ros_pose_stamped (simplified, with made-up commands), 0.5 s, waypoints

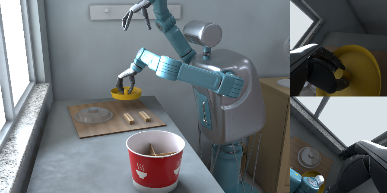R 507 -46 429, 0 0 -100, 100 0 0, 96, tips 15 -12 123, 21 106 124, 4 106 125. L 562 -95 94, 0 0 -100, -92 40 0, 19, tips 15 -28 124, 24 -62 125, 7 -62 125. Base. Camera 774 1476 574, -19 -93 -31, -98 20 0
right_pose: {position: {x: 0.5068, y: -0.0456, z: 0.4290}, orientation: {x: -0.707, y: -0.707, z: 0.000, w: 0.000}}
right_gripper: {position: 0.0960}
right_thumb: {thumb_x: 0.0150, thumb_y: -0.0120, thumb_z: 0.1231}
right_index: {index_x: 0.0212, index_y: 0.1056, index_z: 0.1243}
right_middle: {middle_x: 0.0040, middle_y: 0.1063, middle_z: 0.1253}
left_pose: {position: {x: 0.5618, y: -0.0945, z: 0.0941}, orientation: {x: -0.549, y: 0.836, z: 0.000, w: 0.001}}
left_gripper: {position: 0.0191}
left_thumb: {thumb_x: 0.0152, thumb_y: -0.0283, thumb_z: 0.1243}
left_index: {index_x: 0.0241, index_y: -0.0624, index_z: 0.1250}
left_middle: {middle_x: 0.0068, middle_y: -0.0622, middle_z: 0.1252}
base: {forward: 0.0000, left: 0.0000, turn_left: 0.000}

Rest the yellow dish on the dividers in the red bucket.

right_pose: {position: {x: 0.5067, y: -0.0451, z: 0.4289}, orientation: {x: -0.707, y: -0.707, z: 0.000, w: 0.000}}
left_pose: {position: {x: 0.5638, y: 0.0873, z: 0.1365}, orientation: {x: -0.640, y: 0.769, z: -0.003, w: -0.001}}
left_gripper: {position: 0.0045}
left_thumb: {thumb_x: 0.0153, thumb_y: -0.0375, thumb_z: 0.1221}
left_index: {index_x: 0.0234, index_y: -0.0586, index_z: 0.1240}
left_middle: {middle_x: 0.0065, middle_y: -0.0572, middle_z: 0.1232}
base: {forward: 0.0001, left: 0.0000, turn_left: 0.000}
